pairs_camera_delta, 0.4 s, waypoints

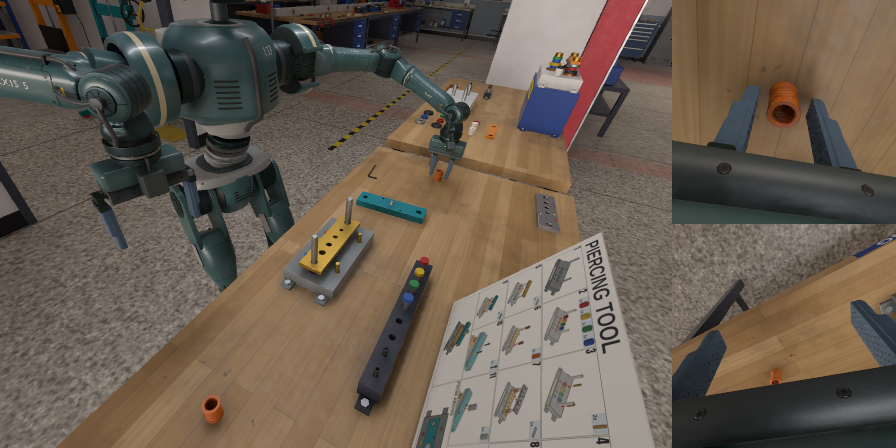R -292 0 536, -7 79 61, 67 -41 61, 110. L 361 -178 1129, -7 79 61, -88 -33 33, 43. Base. Camera 549, 6 -79 -61

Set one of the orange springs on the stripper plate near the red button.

R: position x=+0 y=+0 z=+0 rotation rx=+0.0 ry=+0.8 rz=-0.1 | L: position x=+0 y=+0 z=-1 rotation rx=-0.3 ry=+0.5 rz=-0.6 grip=-25 | base forward=+0 left=+0 turn_left=+0.0
